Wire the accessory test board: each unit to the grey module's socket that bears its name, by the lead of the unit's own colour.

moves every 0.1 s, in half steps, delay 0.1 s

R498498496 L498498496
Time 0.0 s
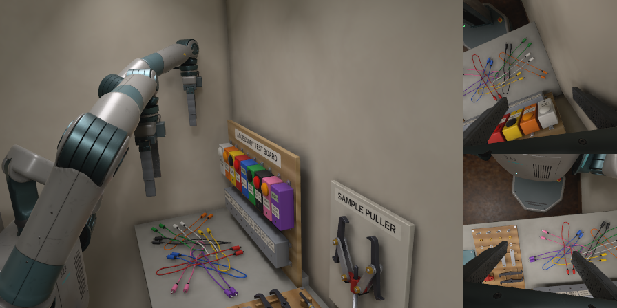C516 R444589494500600500492500600128e438539411 L460573618500600500492500600128e411533554

R503498492 L502496490500502500500
R513500480503498496493 L510494479499506498500e521506483
R530502458503494492500 L522492455498512496500e536508460
R551504432505492488491 L540490429498518496500e540508442
R572506411507490483500 L556488403499524494500e532506435
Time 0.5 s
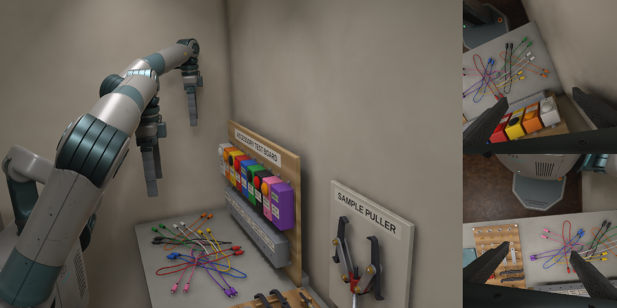C516 R447589491502600501490499600114e439540405 L463572614501600499496501600128e415533548

R584508400511488481493 L565486389499528494500e522502436
R589512395509484478500 L568488381496530493500e520504437
R590514397511484477491 L568490381496530493500e531510433
R593518400510484475500 L570494380496530493500
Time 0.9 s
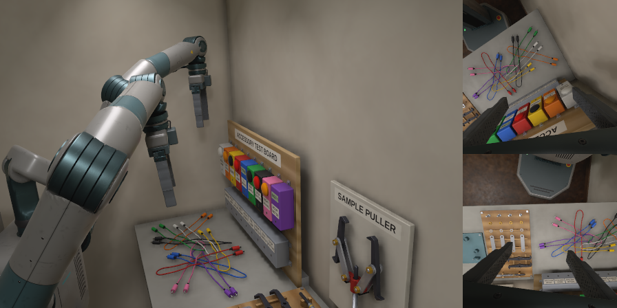C516 R461591474513599507482495598098e443546386 L474570596504600498512502599128e419534537

R596520401512484474491 L570496380496530493500
R599524402511482472500e509566384 L572498379496530493500
R599528406512480470489e506572386 L570500380496530493500
R599534412513478469500e502580387 L568502381496530491500
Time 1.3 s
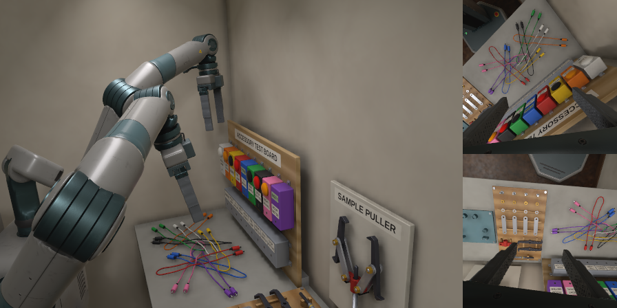C516 R475594460524596515473492596089e444554371 L485570579507600496527502596128e422535529

R601542421514478466489 L568502381496530491500
R600548432513476464500 L568504381496528491500e522518464
R598554445515476463489 L568506381496528493500e527522469
R590560462515476463500 L569510383496528493500e529522472
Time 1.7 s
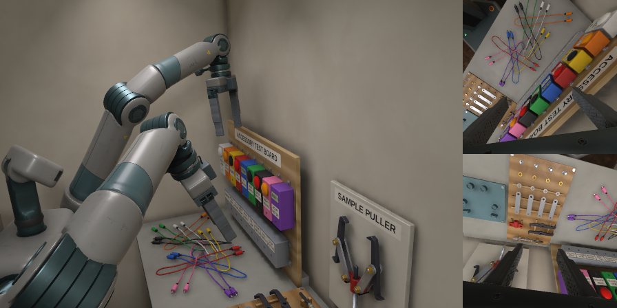C516 R495602445540587528457491590057e444573348 L498571556511599492545502589128e426539519

R582566477517476462489 L567510384496528493500
R573572495517476462500 L567512384496528493500
R565576510517476462490 L567514384496528493500
R555578526515476463500 L567516384495528494500
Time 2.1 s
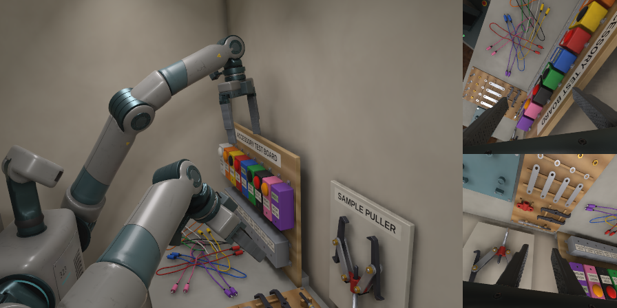C516 R509614441552574543443493582035e444590336 L510573536512599489559502581128e431543514

R546580539515476463497e508584471 L567516384494526492500e547538496
R530570543513480469500 L564516390494526492500e552542501
R519554538511484477500 L559516395496524493500e561552501
R506532526 L551518410495522494500e564558502
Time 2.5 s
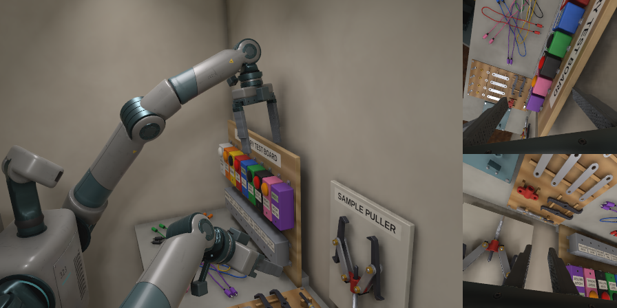C516 R517627447559558556432499573032e446602332 L522575517514598486571500571128e439550513

R504516513504496494500 L539516431496516496500e556554505
L523508462e538538510
L518508478499508498500e529526514
L512508492e521516514
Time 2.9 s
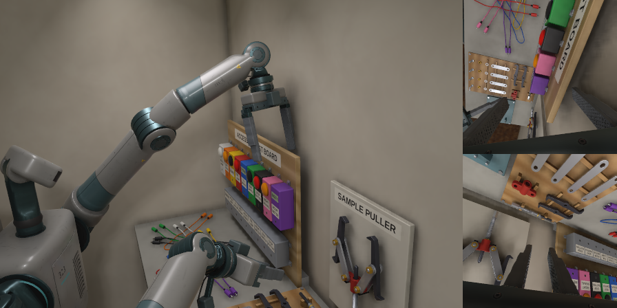C516 R517629449560555559430500571032e446604332 L527576507516597483575499566127e444555512

R503502501
L508506498498508501500
hold
hold
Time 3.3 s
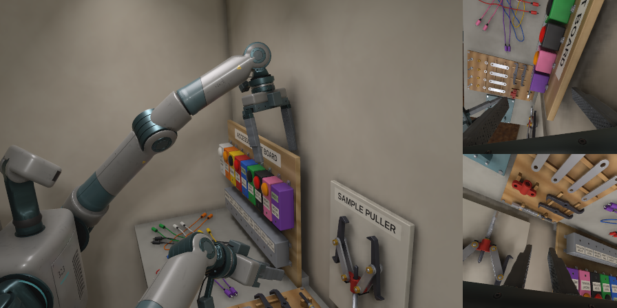C516 R517630449560555559430500572032e446604332 L527577506516597483574499567126e445555511

hold
R503500501
R504500500
hold
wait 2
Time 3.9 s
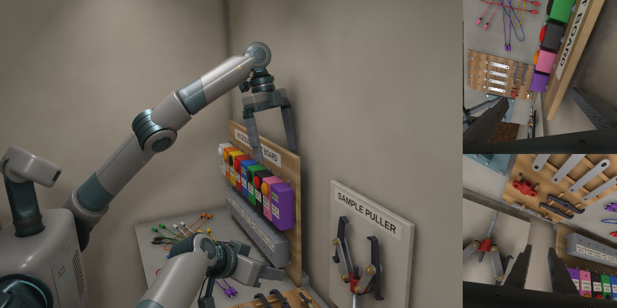C516 R518630449560555559430500572032e447604332 L527577506516597483574499567126e445555511

hold
R501496502 L508502498e518508518
R501486502e503486501 L508492498e518498518
R501472502e503472501 L508478498e516484519
R503460501e501458502 L507460501e516470519
R500448500e501448502 L508444503e518462527
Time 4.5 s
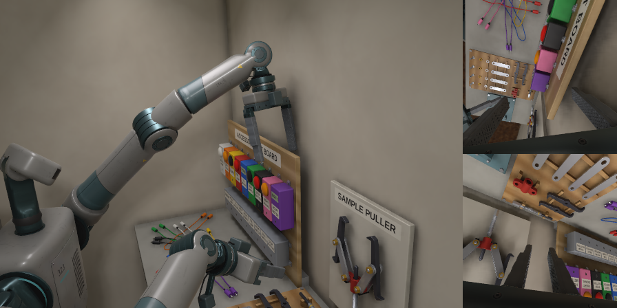C516 R518627449560555559430500572032e447600332 L527575505514597482574502567125e446552512

R501436502e501442502 L506430508e524462539
R499434503e501444502 L507428510e523462542
R500438504e501446502 L507430514e519460533
R499444503e501448502 L507436514e510454520
